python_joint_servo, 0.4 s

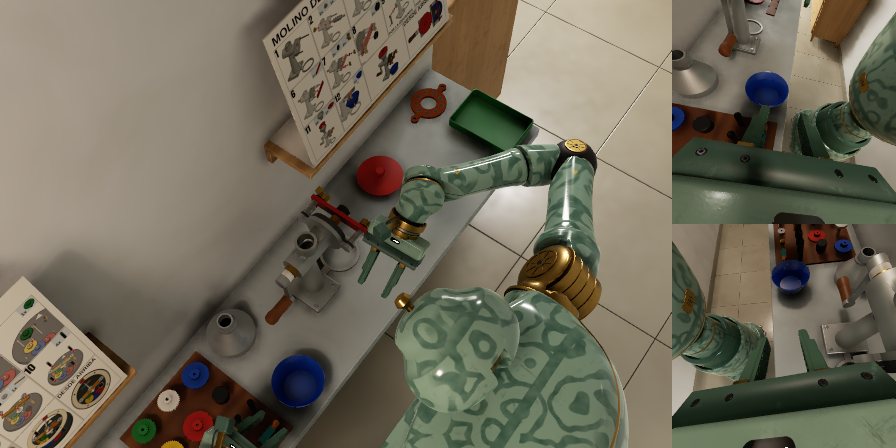R joints 51 65 -46 131 -102 73 -65, 379 -145 941, 1 70 -71, 99 9 10, 41. L joints 71 79 -76 128 -73 55 -78, 369 182 933, -1 -79 -61, -100 1 0, 41. Torso joints 269. Base. Camera -6 325 2315, 33 -34 -88, -79 -61 -7
right.servo_j([0.894, 1.135, -0.811, 2.294, -1.777, 1.281, -1.127])
right.gripper.move(0.041)
left.servo_j([1.232, 1.381, -1.325, 2.233, -1.271, 0.962, -1.354])
left.gripper.move(0.041)
torso.move(0.269)
base.move(0.000, 0.000, 0.000)

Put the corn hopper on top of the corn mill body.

right.servo_j([1.204, 0.836, -1.027, 2.287, -2.151, 1.554, -1.030])
left.servo_j([1.232, 1.381, -1.325, 2.233, -1.270, 0.961, -1.355])
